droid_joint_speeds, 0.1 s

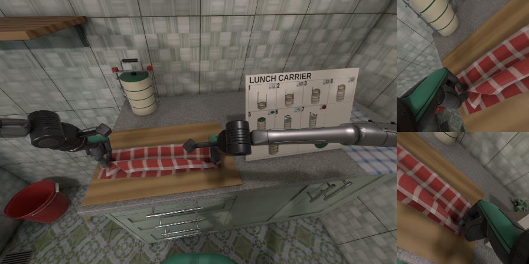R joints 90 43 -101 126 -134 75 -96, 409 -56 943, -7 -1 -100, 99 14 -7, 0, tips 15 40 123, 17 54 124, 7 45 63, -10 43 56, -22 42 51. L joints -20 121 0 126 72 -38 68, 400 314 942, -22 -5 -98, -97 -12 22, 0, tips 16 -40 123, 16 -54 124, 6 -45 63, -10 -43 56, -22 -42 51. Torso joints 304. Base. Head 0 40. Camera 114 0 1364, 72 0 -69, 0 -100 0

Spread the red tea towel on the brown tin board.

[0.00, 0.00, 0.00, 0.00, -0.01, 0.00, 0.01, 1.00, -0.017, -0.108, 0.061, -0.025, 0.100, 0.070, 0.000, 0.000, 0.010, 0.002, -0.012, 0.023, 0.001, -0.005, 0.020, 0.03, -0.02, -0.05, 0.03, -0.05, 0.00, 0.03, 1.00, -0.016, 0.116, 0.070, -0.027, -0.109, 0.075, 0.000, 0.010, 0.015, 0.003, 0.005, 0.025, -0.001, -0.003, 0.018, 0.000, 0.000, 0.000, 0.00, 0.00, 0.00]
